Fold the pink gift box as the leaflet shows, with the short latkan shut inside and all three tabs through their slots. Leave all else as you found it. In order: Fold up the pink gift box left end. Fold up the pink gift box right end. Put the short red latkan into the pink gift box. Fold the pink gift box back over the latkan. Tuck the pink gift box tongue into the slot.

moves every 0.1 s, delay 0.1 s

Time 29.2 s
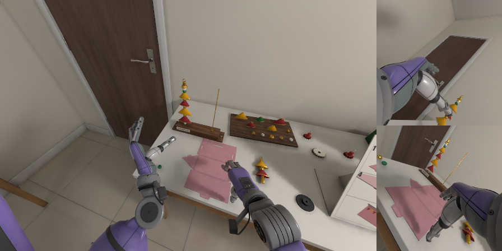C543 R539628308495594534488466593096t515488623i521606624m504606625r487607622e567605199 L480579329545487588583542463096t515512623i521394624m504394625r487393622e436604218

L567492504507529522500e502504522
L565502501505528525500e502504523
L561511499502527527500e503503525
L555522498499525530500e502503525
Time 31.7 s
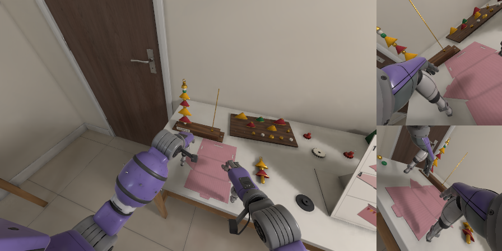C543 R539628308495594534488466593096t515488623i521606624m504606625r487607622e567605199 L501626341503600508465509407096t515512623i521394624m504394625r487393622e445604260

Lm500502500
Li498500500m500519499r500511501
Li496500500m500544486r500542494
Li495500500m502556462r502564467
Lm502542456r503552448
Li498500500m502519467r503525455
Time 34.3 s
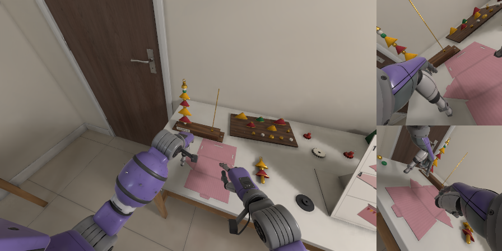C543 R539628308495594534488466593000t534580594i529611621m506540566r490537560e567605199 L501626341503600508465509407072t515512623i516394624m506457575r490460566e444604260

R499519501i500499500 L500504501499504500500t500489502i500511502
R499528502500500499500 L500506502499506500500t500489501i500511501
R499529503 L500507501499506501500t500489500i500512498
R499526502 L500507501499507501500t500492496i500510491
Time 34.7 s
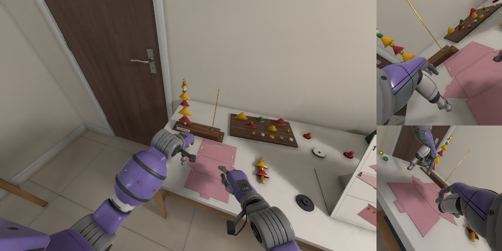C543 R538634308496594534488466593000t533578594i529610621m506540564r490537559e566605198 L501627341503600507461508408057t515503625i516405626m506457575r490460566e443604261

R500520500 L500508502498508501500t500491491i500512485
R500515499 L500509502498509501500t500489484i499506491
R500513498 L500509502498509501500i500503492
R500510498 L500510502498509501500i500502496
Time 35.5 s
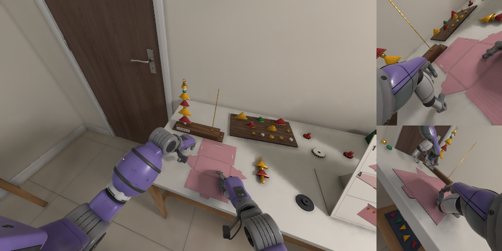C543 R538645308495593536488464593000t533578594i529613620m506540564r490537559e564605197 L501635342501600502440502420030t515485610i516423609m506457574r490460566e438601266

Ri500494502 L500508502499505501500r500500501
Rt500499501i500493503 L500508501499504500500
Ri500493503 L500507501499504500500
Rt500499502 L500507501499503500500
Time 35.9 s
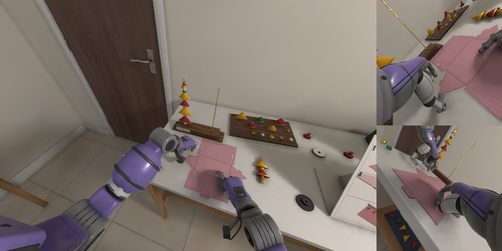C543 R538645308495593536488464592000t533578594i529613620m506540564r490537559e564605197 L500638343500600500434500425032t515485608i516421608m506457574r490460566e438600268

Ri500492503 L500507501
Ri500492503 L500508500
Ri500491503 L500508500
L500506500
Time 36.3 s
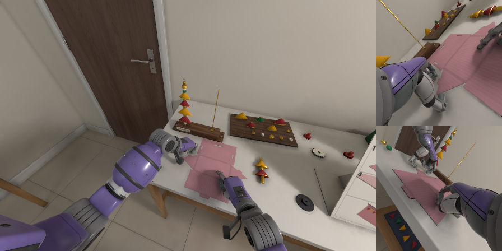C543 R538644308495593536488464592000t533578595i529612621m506540564r490537559e564605197 L500641343500600499432500427032t515486608i516421608m506457574r490460566e438600268

Ri500490503
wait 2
Ri499490503 Lt501496499i501503500
Rt501500500 Lt501495499i501505500
Ri499489504
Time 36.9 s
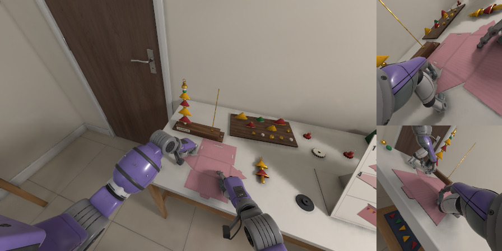C543 R538644309495593536488464592000t533578595i529611620m506540564r490537559e564605197 L501642343500600500432500427030t516484607i516422608m506457574r490460566e438600268

Rt500500499 Lt501495500i500505500
Li500505500
L500502500i500505500
Ri500489504 L500502500t500502500i501505500
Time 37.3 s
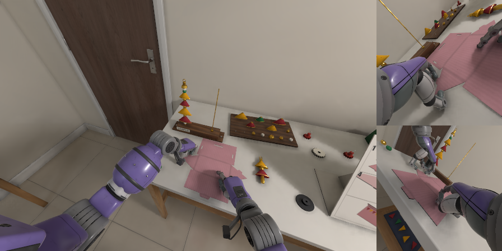C543 R538644309495593536488463592000t533578594i529611621m506540564r490537559e564605197 L501642343501600500432500427022t516479607i517428607m506457574r490460566e438600268

Ri500488504 Lt500501500i500501500
Lt500498499i500502499m500500498r500500499
Lt500497499i500503499m500500497r500500497
L500501500m500500497
L500498501498500502500t500496499i501506499m500500497r500500497
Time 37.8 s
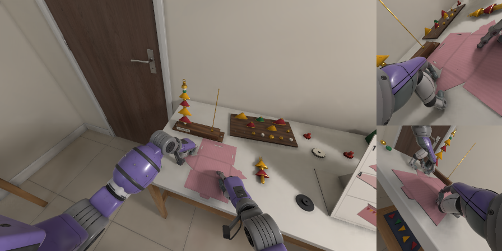C543 R538644309495593536488463592000t533578594i529611621m506540564r490537559e564605197 L501642343500600500432500427022t516480606i517429607m506457573r490460565e438600268

L501494501496500504500t500495499m500500497r500500497
L502490501494499506500i501507498m500500497
L503488501492497507500i501506498m500500497r500500497
Ri499488503 L506487500490495509500t500497498i500504499m500500497r500499497
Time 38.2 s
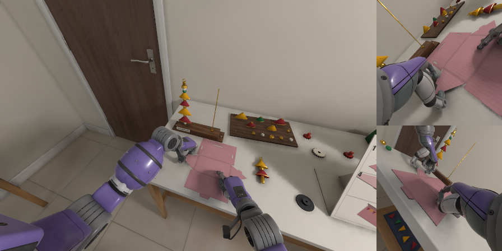C543 R538644309495593536488463592000t533578594i529611621m506540564r490537559e564605197 L501640343496600495432493427022t516480607i517429608m506456569r490459561e440599271

L508486500489493509500m500500497
L509487499490492508500t501496498i501505499m500499498
L509490498492492506500t501495498i501506498m500499498r500499499
L508492498494493504500m500499498r500499498e512493512
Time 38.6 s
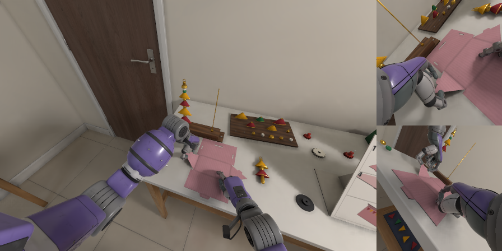C543 R538644309495593536488463592000t533578594i529610621m506540564r490537559e564605197 L503634342485597480441475423022t516479607i517429608m506456566r490459558e447596279

L506495499496494503500t500495498e506493510
Lr500499499e502495506
L502499500499499501500m500500499
hold
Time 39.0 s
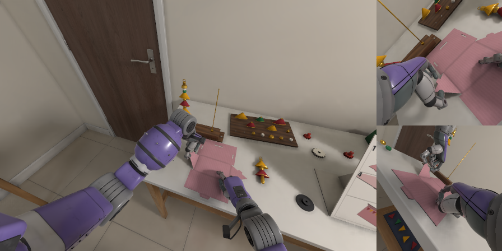C543 R538644309495593536488463592000t533578594i529610621m506540564r490537559e564605197 L505632341482595473449467421022t517479607i517429608m506455564r490457556e451593283

hold
hold
Ri499488504 L500500500501500499500
L498501500503501495500t500498499i501503499
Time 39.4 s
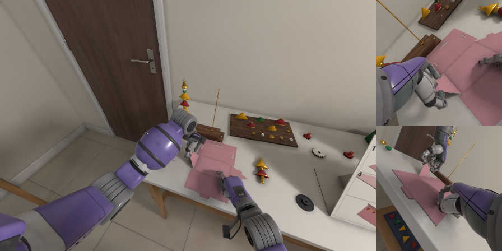C543 R538644309495593536488463592000t533578594i529610621m506540564r490537559e564605197 L505632341482594472449467421022t517479607i517429608m506455563r490457556e451593283

L496502500505502491500t500501500i500500499
L495503500507502488500i500498500
L494504500509502485500t500503500i499495501m500500501
L493504500510503484500t499507502i499491501m500501505r500502504
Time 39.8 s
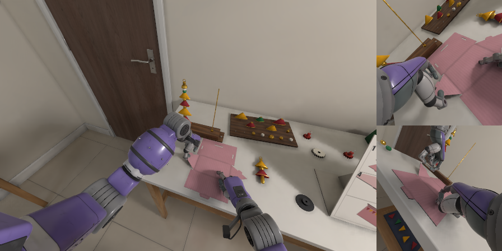C543 R538644309495593536488463592000t533578594i529610621m506540564r490537559e564605197 L505633341492597479444478420022t517480607i517430607m506455563r490457556e446596278

L492504500510503484500t499505501m500500506r500501505
L493504500509503485500m500500506r500501505
L494505500508502486500m500500506r500501505
L495506501507502489500m500501505r500501505
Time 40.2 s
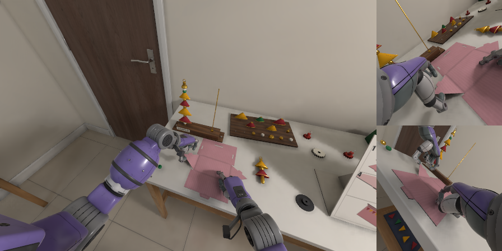C543 R538644309495593536488463592000t533578594i529610621m506540564r490537559e564605197 L503634342514599493439503421032t516485608i516421608m506456569r490458561e436600268

L495507503505501491500r500501504
L499508509m500500502
L503506513501500498500
L510496512502498501500
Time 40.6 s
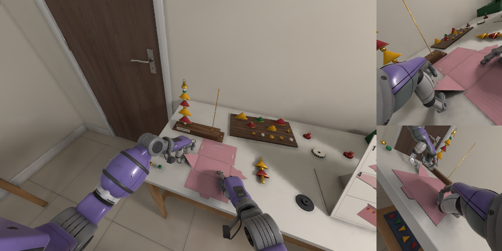C543 R538644309495593536488463592000t533578594i529610621m506540564r490537559e564605197 L501637344526597500439516423032t516485608i516421608m506457574r490460566e433600264

L515485506502496503500
Ri500487503 L522480498503492505500
L528481492503490505500
L533490488502487502500
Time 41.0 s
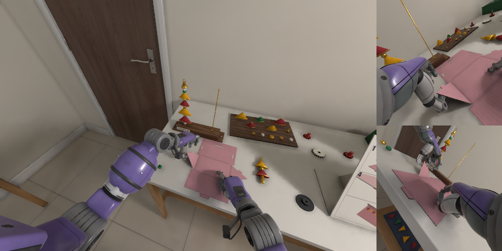C543 R538644309495593536488463592000t533578594i529610621m506540564r490537559e564605197 L507632346523597504442517420032t515485608i516421608m506456574r490460566e439601266

L536499487500487498500e527507492
Ri499487504 L534510487498490496500e513502499
L527518490497494495500t501500500e502499504
L518521494497498495500e497498505
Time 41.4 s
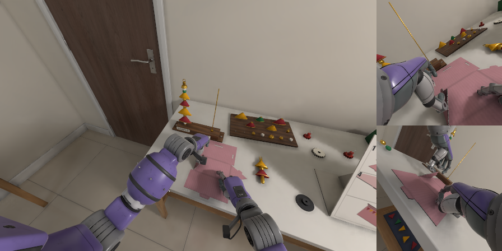C543 R538644309495593536488463592000t533578594i529610621m506540564r490537559e564605197 L521631341523597508457517412032t515485608i516421608m506456574r490460566e448604263

Ri499488504 L510519496e494498505
L504512498499500498500e495498503
Le497499501
hold
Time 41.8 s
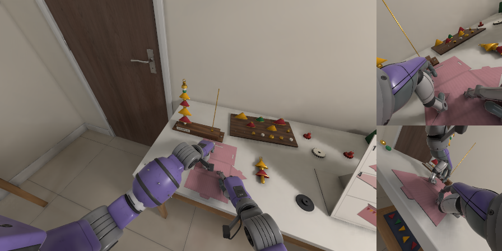C543 R538644309495593536488463592000t533578594i529610621m506540564r490537559e564605197 L526638339527596506459517410032t516485608i516421608m506456574r490460566e447603265

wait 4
Lt500501501
hold
L500500500
L495492502501500502500
L489482504502500504500
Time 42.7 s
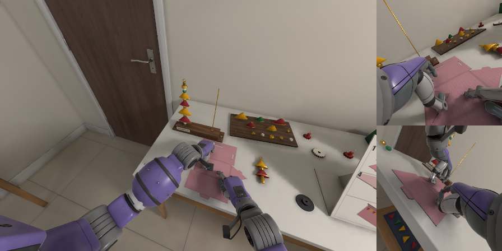C543 R538644309495593536488463592000t533578594i529610621m506540564r490537559e564605197 L526638339527596505459516410032t516485608i516421608m506456574r490460566e447603265

L482477508503502505500
L477480509503505505500
L475487510503507504500
L476491510502508503500
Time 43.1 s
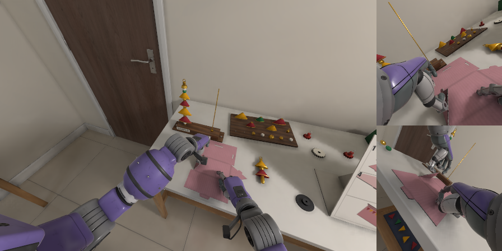C543 R538644309495593536488463592000t533578594i529610621m506540564r490537559e564605197 L518629342521597508454517413032t516486608i516421608m506456574r490460566e442601268

L480487508501506502500t500500499
L485481505500504501500
L490480504499502500500
Ri500488503 L494483503
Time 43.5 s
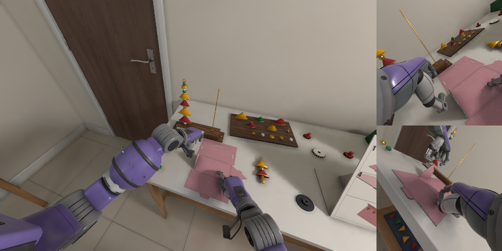C543 R538644309495593536488463592000t533578594i529610621m506540564r490537559e564605197 L510623345519598508447518417032t516486608i516421608m506456574r490460566e433597273

L496490502
hold
hold
Ri499488503
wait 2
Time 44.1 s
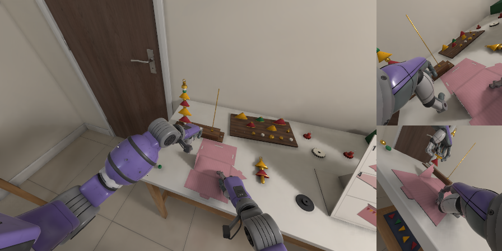C543 R538644309495593536488463592000t533578594i529610621m506540564r490537559e564605197 L509620346520598507447517417032t516486607i516421608m506456574r490460566e432595274

R500502501i499487504
R500498503
R500493503
R499489503 L500500498501501500500
R500484502i499493502 L500501488503504499500
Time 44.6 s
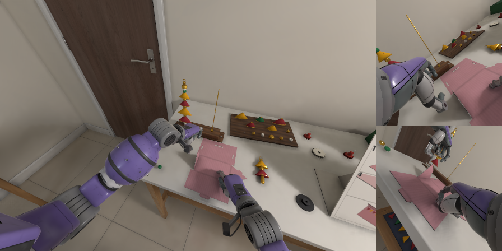C543 R538643310496594535488465593000t533578594i529603623m506540564r490537559e564605198 L509620346520598507447517417032t516486607i516421608m506456574r490460566e432595274

R501481502499500500500i500505499 L498503477505507499500
R505484503498504500500i501510497 L497503466508510499500
R510488506496508500500i501510497 L496503460510511499500
R514490509494511501500i501507498 L496504462509511499500
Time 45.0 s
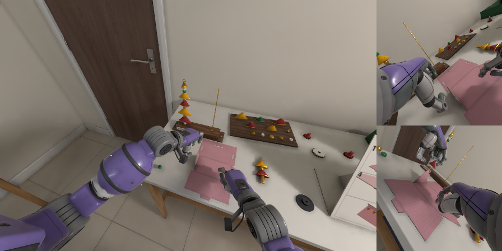C543 R539636311496594533489466594000t533578594i528602624m506540564r490537559e564606200 L508620337522597513440523424032t516486607i516421608m506456574r490460566e426596268

R517489511493513501500i500504499e490505520 L497504467508510499500
R519489512492514501500e495503524 L498503474506508499500
R520488512492515501500e502501528 L499503481504505499500
R519488512492514500500e506499529 L500501490502503500500
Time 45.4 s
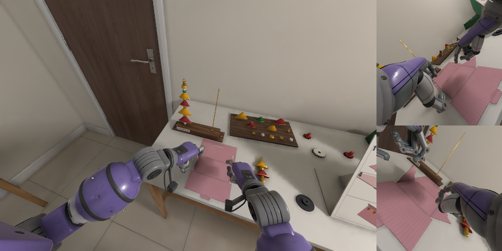C543 R546631314500597524507476597000t533578594i529609622m506540564r490537559e560607208 L507621324525594521431533436032t516486607i516421608m506456574r490460566e416596258

R519489511492514500500e509498530 L500501496
R516490510493512501500e511497527
R514491509494511501500e512496524
R511493507496508500500e507496519
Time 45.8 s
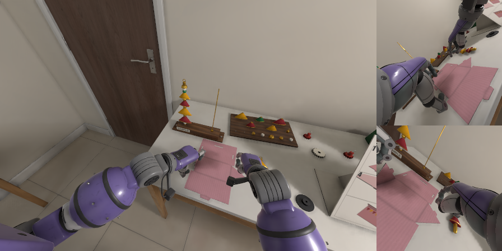C543 R554627319502599513526486596000t533578594i529610622m506540564r490537559e564607220 L507621321526594522429534439032t516486607i516421608m506456574r490460566e415595256

R508495505497506500500e501498513
R504498502498503500500
hold
R500500500
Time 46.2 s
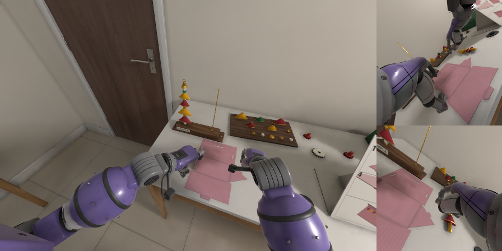C543 R557625321503600508535491593000t533578594i529610622m506540564r490537559e565606226 L507621321526594522429534438032t516486607i516421608m506456574r490460566e415595256

hold
Lt500500501i500500501
Lt513493504i499492504m500500505r500500501
R500500500 Lt538475502i501473507m499489532r500501516
Lt551454490i505450497m497446551r497475548
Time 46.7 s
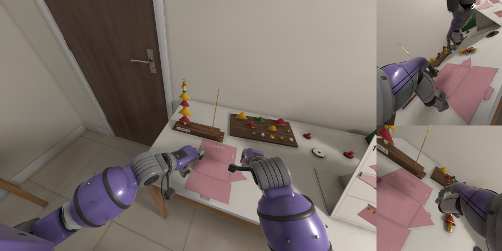C543 R557625321503600508535491593000t533578594i529610622m506540564r490537559e565606226 L507621321526594522429534438032t518485609i516419610m506456575r490460566e415595256

Lt541438474i507448486m498403529r493423547
Lt510436466i508467485m500402495r493402518
Lt489453473i507485488r496424488
Lt485475485i505496496m501489492
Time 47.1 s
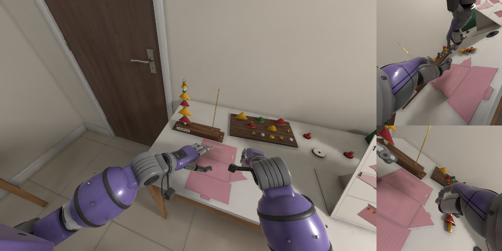C543 R557625321503600508535491593000t533578594i529610622m506540564r490537559e565606226 L507621321526594522429534438040t572413584i523361601m504357612r483378615e415595256

Lt491493497i503503503r500490492
Lt494506508i502510510m500555521r501522513
Lt489514516i502522518m500596494r504577512
Lt480520516i502525517m501596456r507600474
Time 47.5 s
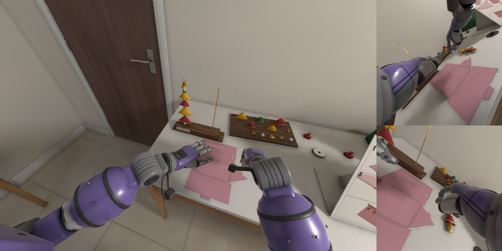C543 R557625321503600508535491593000t533578594i529610622m506540564r490537559e565606226 L507621321526594522429534438013t556402581i527365605m504383624r483373612e415595256

Lt480516510i501518511m503554439r506573445
Lt484508505m501513459r503527445
Lt493503500i500505503
Lt498503502i500504502m500500496
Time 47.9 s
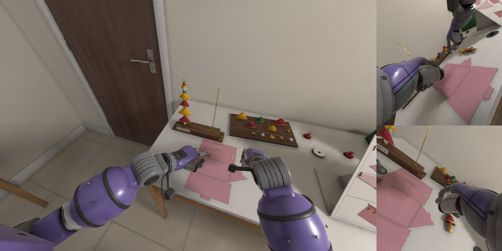C543 R557625321503600508535491593000t533578594i529610622m506540564r490537559e565606226 L507621321526594522429534438000t534420595i529386619m506460567r490462563e415595256

Lt500503501m500500498
Rt500494508i498500500 Lt500502501r500500499
Rt497473523i493499501m500501503r500501501 Lt500501499
Rt490436532i491497502m500502507r500501504 Lt500500499
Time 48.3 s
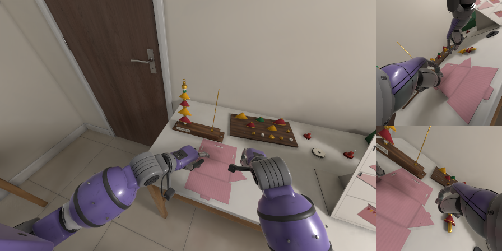C543 R557625321503600508535491593000t533575598i528610622m506540564r490538559e565606226 L507621321526594522429534438000t533422595i529390621m505460564r490462559e415595256

Rt487425523i490496502m501501507r500502506
Rt486440508i493497501m501501506r500502506
Rt490464496m500502504
hold
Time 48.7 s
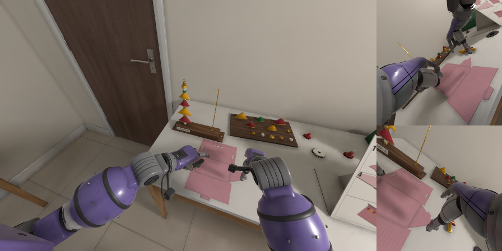C543 R557625321503600508535491593060t519499626i516606624m507542572r490540565e565606226 L507621321526594522429534438000t533422594i529390621m505460564r490462559e415595256

hold
Rt499497499
hold
R500501500t500508501i499491502 L500504500
R500504500499497500500t500514502i499485502 L500517499
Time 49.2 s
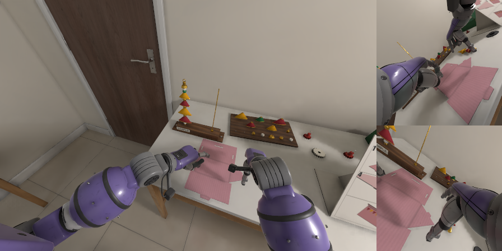C543 R557625321503600508535491593072t515488623i516606624m506543574r490540566e565606226 L507621321526594522429534438000t533422594i529390621m505460564r490462559e415595256

R501507500499494500500t500515499i499483497 L500530498500499500500
R501509501498492500500t500512494i500488493 L499538497
R501511501498491501500t500511488i500489486 L499540497500499500500
R500512501498489501500t501510485i501496492 L499534497
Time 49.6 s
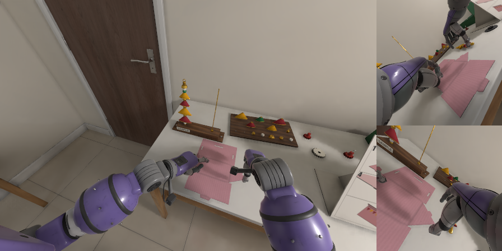C543 R557627321503600506528493596045t515505623i515587622m506543574r490540566e568605225 L507632321526594522429534438000t533422594i529390621m505460564r490462559e416597253

R501513500498489500500t500505491i500497493 L499526498
R501512500498489500500t500503498i501498498 L499519499
R501512501498489501500t500507500i501491497m500500498r500500498 L499514499
R500512501498490501500t500502499i500499500m501500500r500501500 L499509499
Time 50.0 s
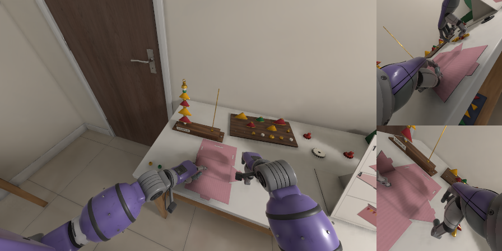C543 R558632321502600504513496599033t515514610i515580612m506543574r490540566e572604225 L507644320526594522430534438000t533422594i529390621m505460564r490462559e418599250

R501512500498491501500t500505498i500496500m500500498r500500498 L499506499
R501510501498493501500t500508498i501494499m500500497r500500497 Li500504502
R501510501499494500500i501491498r500500497
R500509501499496500500t501506498i501494497m500500497r500500497 Li500506502
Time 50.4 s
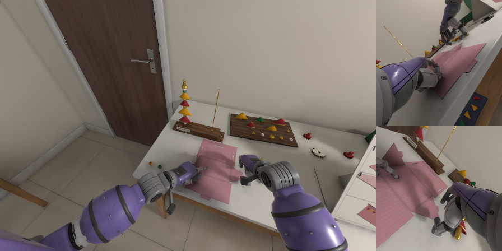C543 R558637321500600501500499600024t515520609i516574611m506544572r490540564e576602225 L507645320527593523430536438000t533421594i529386620m505460564r490462559e418599249

R500509500t501493498i500506498m500500504r500500504 Lt499501501i500507503
R500509501500499500500t500490500i499510500
R500509500i499509500m500500504r500500504 Lt499501502i500507503
R500505500 Li499508503
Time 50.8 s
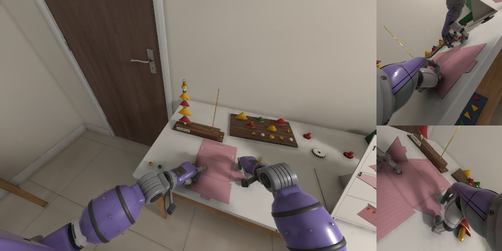C543 R558641321500600500496500600025t516519607i516575608m506543573r490540565e577602225 L507645320527593524430536438000t532422594i529387620m505460564r490462559e418599249

Ri499503500 Lt500501501
Rt499497501i499503501 Li499508503
Li500509503
Rt500496501 Lt501501501
Rt500496501 Li500510503
Rt501500499i500498500
Rt501503499i501496500 Li499510503
Li499511504
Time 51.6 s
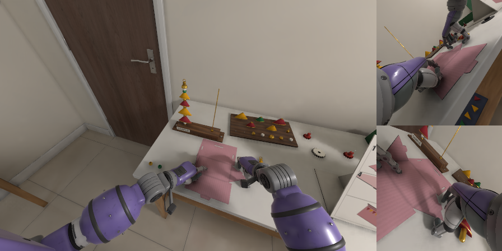C543 R558641321500600501496499600030t516516607i516578608m506543574r490540566e577602225 L507645320528593524431536438000t533422595i529388620m505460564r490462559e418599249

Rt501505500i501495500
Rt501505500i501495500 Lt500501500
Ri500495500
Rt500498500i500495500 Lt500500499i499511504
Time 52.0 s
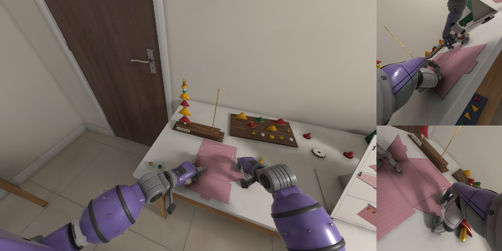C543 R558642321500600501496499600023t516520607i517573607m506543574r490540566e577602225 L507644320528593524431536438000t533423595i529389621m505460564r490462559e418599249

Ri500498500
Rt500500499m500500499r500500499 Lt500499500i499512503
Rt500503499i500497499m500500497r500500497 Li499511503
R500502499499500500500 Li499511503
R500499500497500500500t500504499i500496499m500500497r500500497 Li499512504
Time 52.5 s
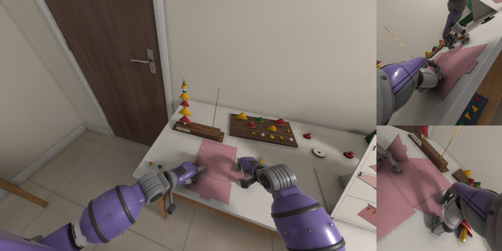C543 R558642321500600501496499600022t516520606i517571607m506544573r490540565e577602225 L507644320528593524431537438000t533422594i529389621m505460564r490462559e418599249

R501495500495501500500t500504499i501495499m500500497r500500497
R500490501492502500500t500505499i501493499m500500497
R498488502489503500500m500500497r500500497
R496486505486505500500
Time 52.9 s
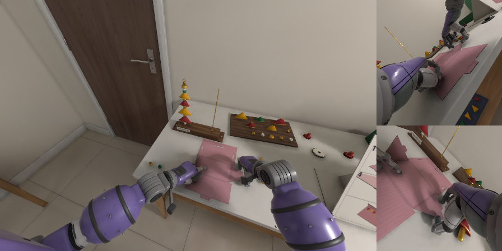C543 R558640321500600494497506600022t516521607i517571607m506544569r490540561e577602228 L507644320528593524431537438000t533422594i529390621m505460564r490462559e418599249

R494486505485507500500i501494498m500500497r500501497
R492487505487508500500 Li499512504
R492489504489508500500m500500497r500501498
R493492504492507501500 Li499513503
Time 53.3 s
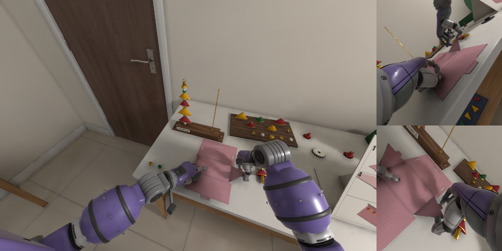C543 R555634322499597475505525597022t516520607i517571608m506544566r490541558e574599240 L507644320528593524431537438000t533422594i529390621m505460564r490462559e418599249

R494495503495506501500t501505498m500501498r500501498
hold
Li498512504
Li498513504
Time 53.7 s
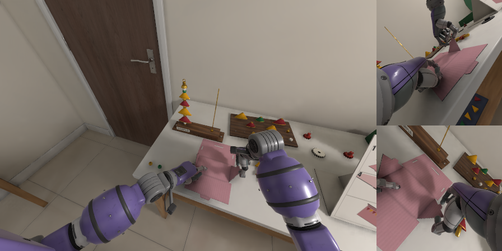C543 R553632322495594468513533594022t516521607i517571608m506544564r490542556e570598246 L507644320528593524431537438000t533422594i529390621m505460564r490462559e418599249

R500500501
R500500501501500500500t500503499i500496499 Li499512504
R501501499505499501500t500501500i500499500
R503502497510498503500t500499500i500501500
R504503496514498505500t500498500i500502500
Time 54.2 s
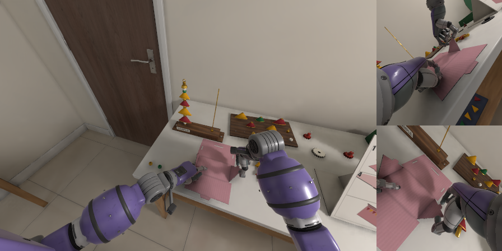C543 R553632322495595470512530595022t516521607i517571608m506545563r490542556e571599244 L507644320528593524431537438000t533422594i529390621m505460564r490462559e418599249

R505504495517498505500t500496500i500505500m500499502r500499502
R505504495518498505500t499494501i499508500m500499506r500499505
R505504495519497506500r500499506
R505504495517497506500m500500506r500499506
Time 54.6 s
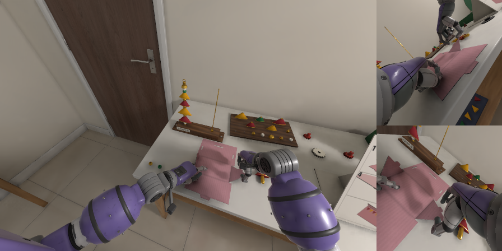C543 R555633321489599492508509599027t516517607i517576608m506544566r490542558e574602230 L507644320528593524431537438000t533422594i529390621m505460564r490462559e418599249

R505505495515498505500m500500505r500499505
R504506497512499504500m500500504r500499504 Li499513503
R505506500509499503500m500500503
R507508507
